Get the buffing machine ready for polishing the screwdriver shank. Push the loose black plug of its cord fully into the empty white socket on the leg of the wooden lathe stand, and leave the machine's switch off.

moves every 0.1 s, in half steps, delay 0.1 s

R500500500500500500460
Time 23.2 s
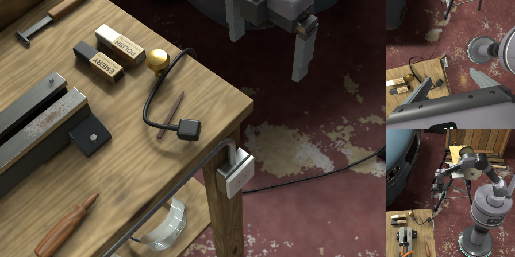C557 R513660382500600500571500430110e556553327

R494506499500504502460
R484516497499512506460
R476524494499520508460
R469532491499528510478
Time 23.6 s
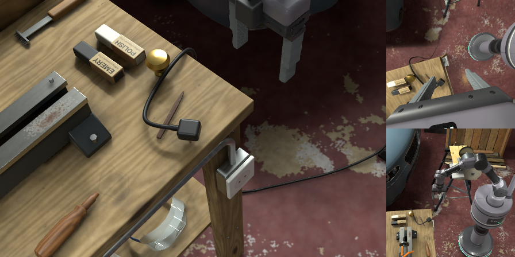C557 R511662382497600500567502426074e556554328

R465536491499532514500
R463538493499532516500
R463540493499532516500
R461542492499534516500
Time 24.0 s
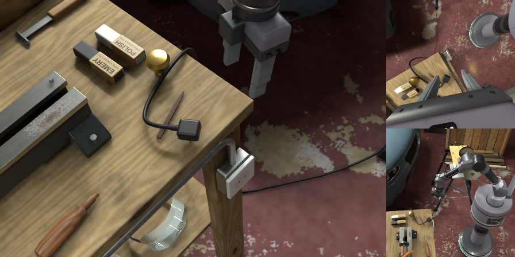C557 R503671380488599500547506412063e553556329

R463540493499534516500
R463540493499534516500
R464542495499534516500
R464542497499532516500
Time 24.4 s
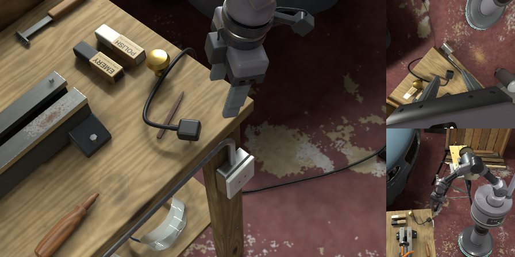C557 R495680379478597503521508403063e549560331

R466542499499532516500
R468544499499534516500
R470540501499532514500
R476536502499526512500
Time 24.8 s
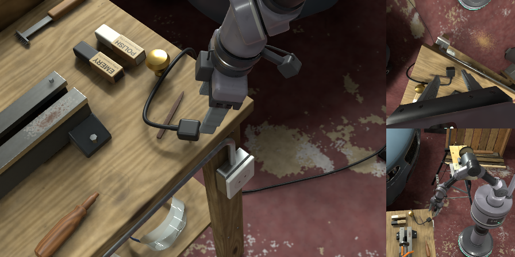C557 R487690378469595509495508400063e545565333

R482530502499520510500
R488520503501516508500
R494512503502510504500
hold
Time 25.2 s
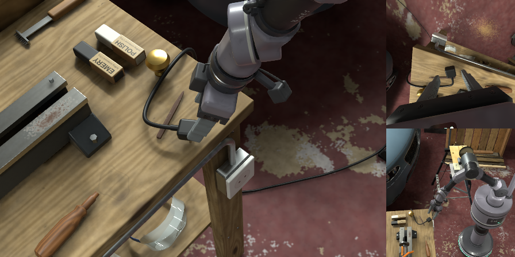C557 R484696379465593513480506402063e541569335

R498500500500500502500
hold
hold
hold
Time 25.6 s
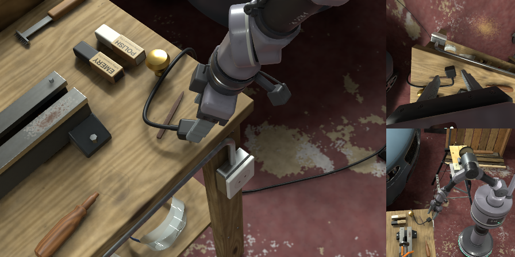C557 R483696379464592514479506402063e541569335

R494510503
R488522505498500502500
R484530505
R483532507498500502489
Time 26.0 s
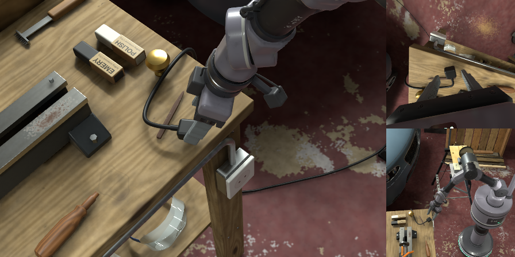C557 R482699380463592512479505402063e540572336

R486528505
R488524505
R492518503
R496512502
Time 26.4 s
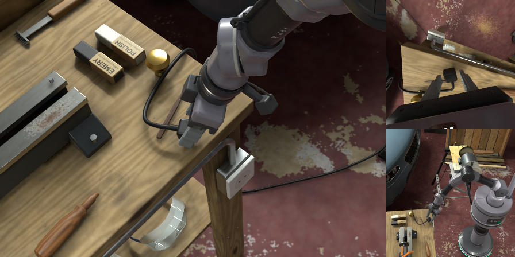C557 R479705381463592512479504402052e537578338

R498506500
hold
hold
R500500502500500500460
R500500502500500500460
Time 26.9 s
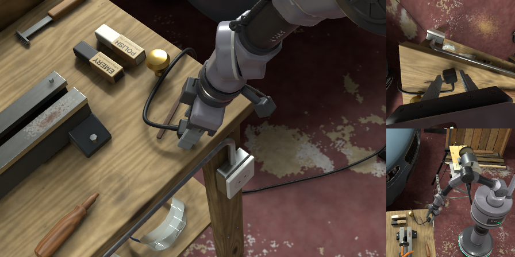C557 R478707381463592512479504402052e536579339

R500500500500500500460
hold
R500500500500500500460
R500500500500500500490
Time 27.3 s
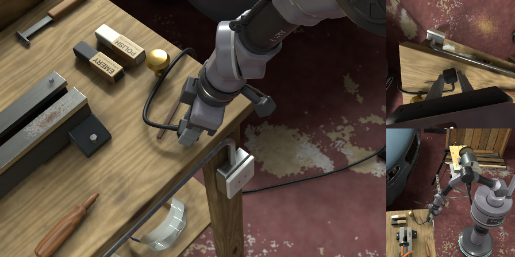C557 R478707381463592512479504402036e536579339

R502496498498500502490
R507490495498502502490
R511482489494506503500
R518474481487514507500
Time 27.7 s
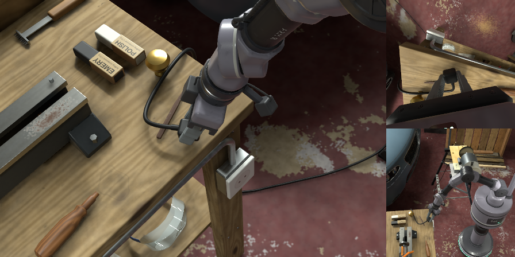C557 R479706380462592511479503402035e537578339

R522466478483520509500
R524460476479524512500
R522464478477524512500
R516472483479520510500
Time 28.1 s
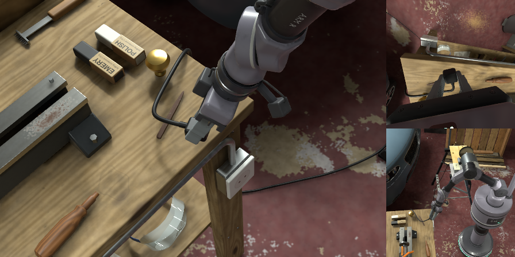C557 R483698376457590507464490407035e542571337

R509484491485514507500
R504492496492506503500
hold
R500500500
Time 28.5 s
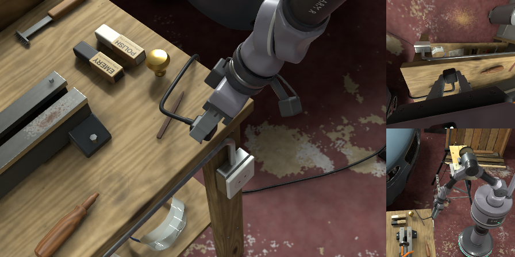C557 R486694373453588502455478413035e546568338

hold
R500500500500500502500
R506494499496504504500
R512488497490512505500
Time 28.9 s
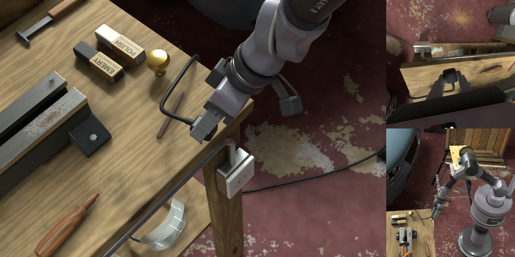C557 R486694374452588501455476414035e546568338

R520484496485518509500
R524482496481520510500
R526482496479522512500
R530484499477524512500
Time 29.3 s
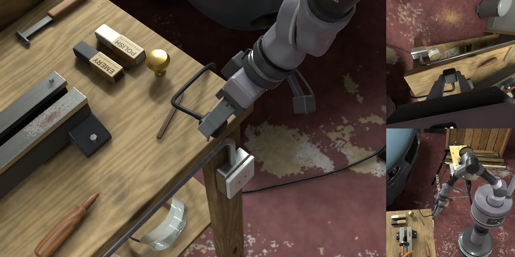C557 R491690373446584498446463424035e551566339

R532484503477526512500
R534486505477526514500
R535488511477524514500
R537492515477524512500
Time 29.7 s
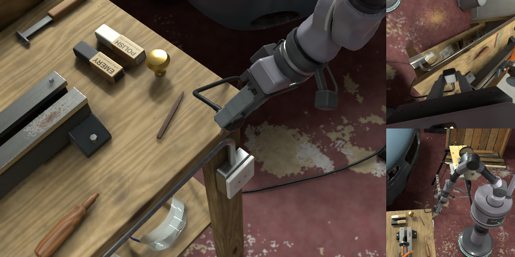C557 R498687374437578495437446445035e558564342

R538496519477524512500
R538498523477526514500
R540502526479526512500
R540504526479524512500
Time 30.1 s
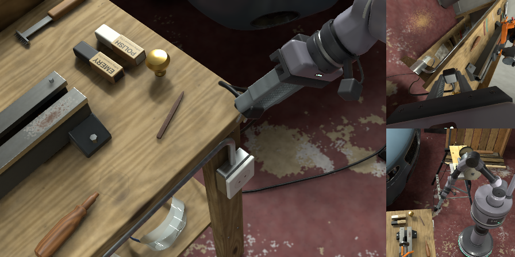C557 R506686378429570495435431469035e566566348

R536506525477524512500
R534510527479526512500
R532514525479526512500
R530516523479526514500
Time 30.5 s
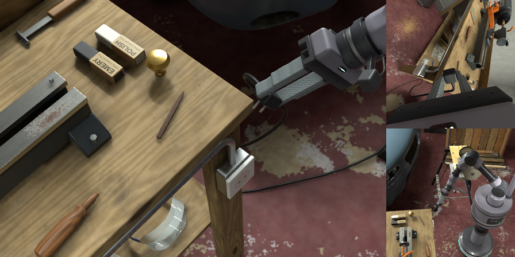C557 R515688384422562498438422494035e573571354

R528518521479526514500
R524522518477526512500
R523526516477526512500
R519530514479526512500
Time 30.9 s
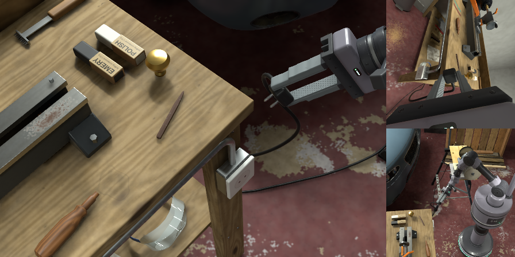C557 R520692389416554504447417520035e580579360

R517534512479526512500
R515538509479526512500
R511544507479526512500
R510548505477526512500
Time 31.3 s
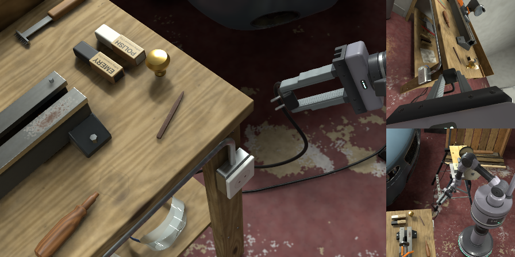C557 R524701391413547512462418543035e584589365

R508552501477526512500
R504554498479526512500
R500558496479526512500
R497562494477526512500
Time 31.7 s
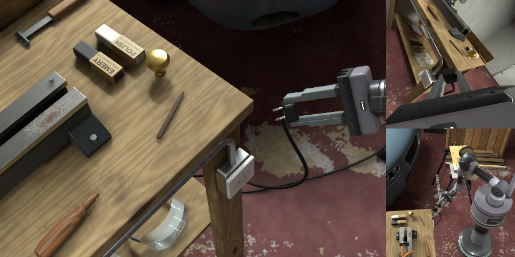C557 R525713392412541521480425563035e586603369

R493566491477526512500
R491568487479526512500
R489568483479526510500
R486570479477526510500
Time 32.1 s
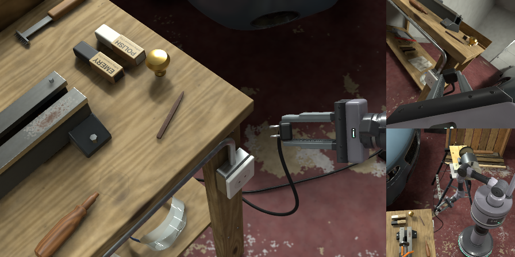C557 R524727389413537532501436577035e584620371

R482570476477526512500
R480568478479528512500
R480566476477528512500
R480564476477526512500
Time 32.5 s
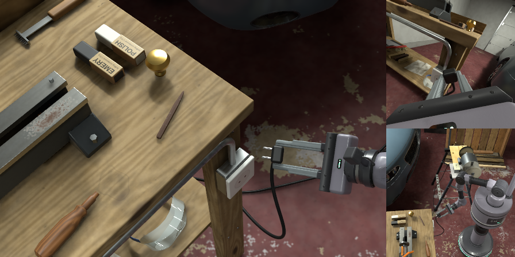C557 R520743385417536542522452585035e576638368

R480560478479526512500
R480554480477526512500
R479548484477526512500
R479542486477526512500
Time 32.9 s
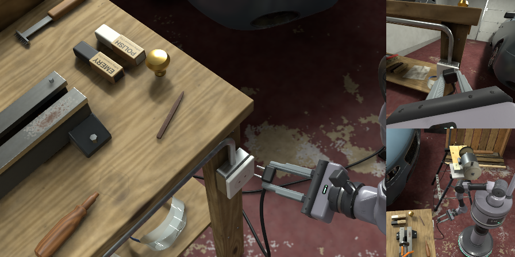C557 R516756381422536552543471585035e565652361

R481536490477526512500
R483530492477526510500
R484526495479524510500
R486520495483520511500
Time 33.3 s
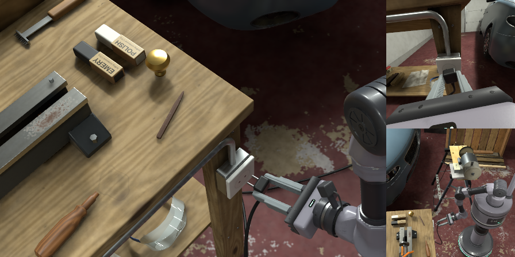C557 R512764379430539559561490579035e553659353

R490514495487516507500
R492508497490512505500
R494504499
hold
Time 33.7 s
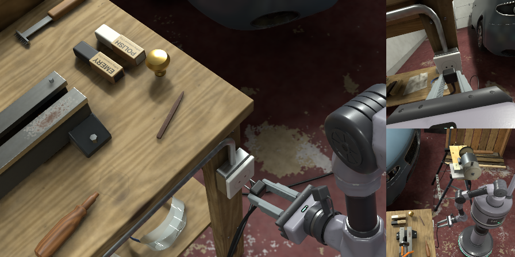C557 R510767378434541563569500572035e546661348

hold
hold
hold
R500500500500500502500
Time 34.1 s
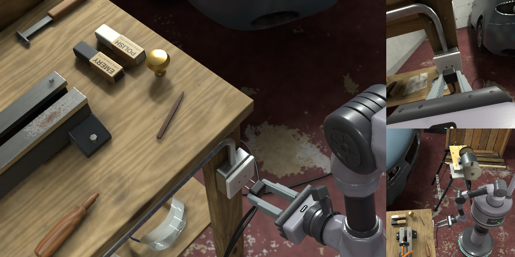C557 R510767378435542563569500572035e546661348

hold
hold
hold
hold
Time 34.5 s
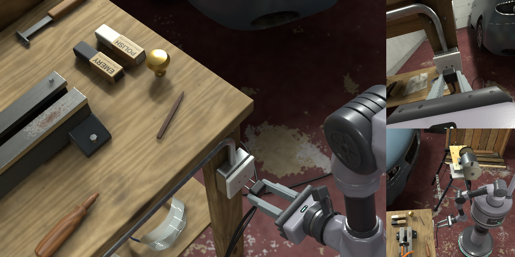C557 R510767378434541563569500572035e546661348

hold
hold
R498500500
R496500504498502500500
R495500508496504498500
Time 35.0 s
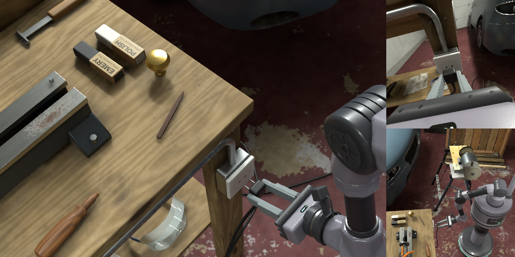C557 R510767378434541563569500572035e546661348

R493500507
R493500505
R493500505
R493500507
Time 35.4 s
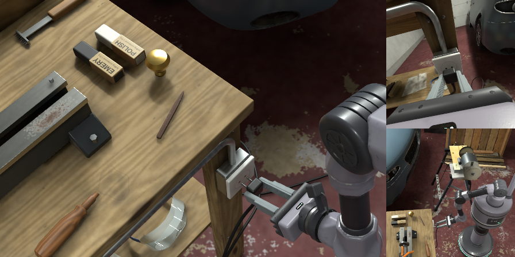C557 R508767380436543564571500571035e544659347

R491500507
R491500507
R491500509
R491500507
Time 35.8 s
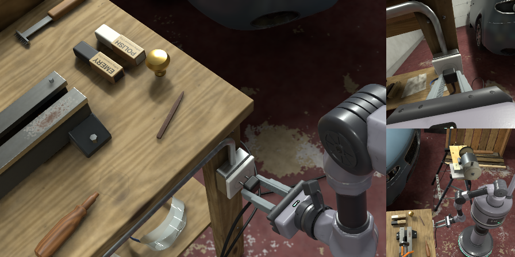C557 R507767381436543564571500571035e544659347

R489500509500500502500
R487500511
R489500511
R489500511
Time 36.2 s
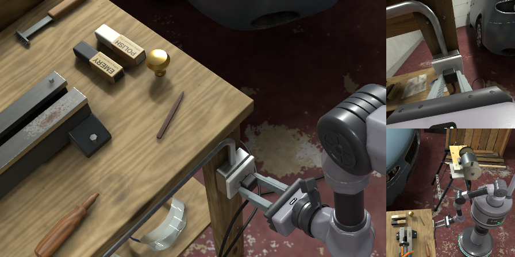C557 R505767382436543564571501571035e543659347

R487500515
R482500517
R480500518502500502500
R480500518
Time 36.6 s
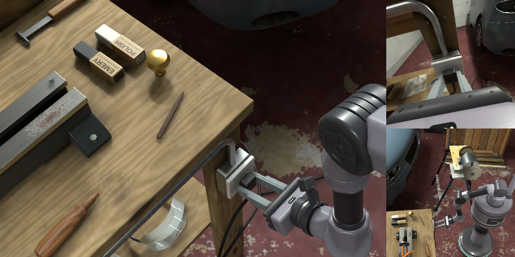C557 R505767383436543564571501571035e543659347

R485500515
R487500513
R489500511
R493500507
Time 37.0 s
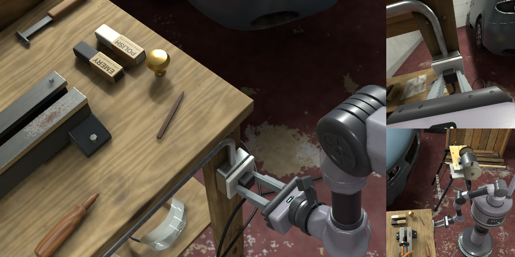C557 R504767384436543564571500570035e543659347

R496500504500498500500
R500500502
R502500498
R504500496
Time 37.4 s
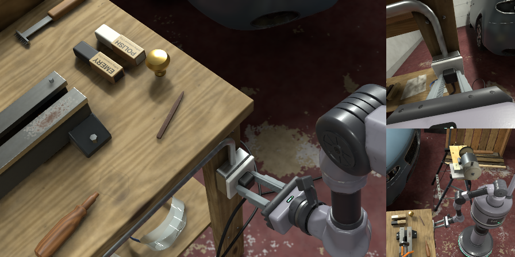C557 R504767384436543564571500571035e543659347

hold
hold
R500498500
hold
hold
hold
R500500500
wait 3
R500500500500500500523
hold
hold
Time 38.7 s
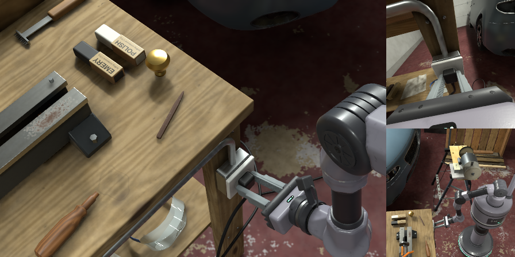C557 R504767384436543564571500571035e543659347

hold
hold
hold
R502498498
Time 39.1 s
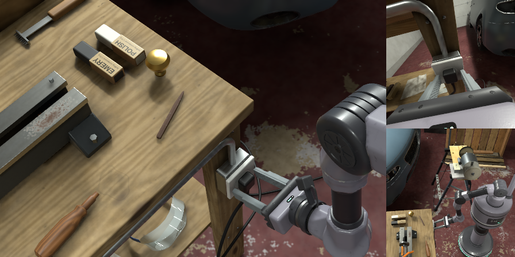C557 R504767384436543564571500571058e543659347

R511492489
R522482478
R529462472500500500500
R531446471
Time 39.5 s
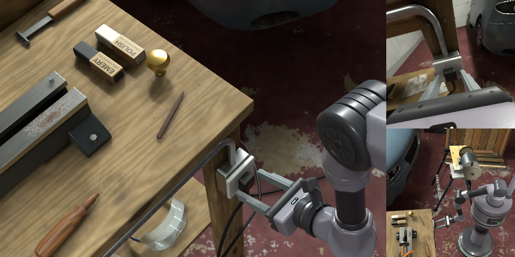C557 R507765381436543564571500571058e543657348

R524446476
R516458483
R507476493
hold
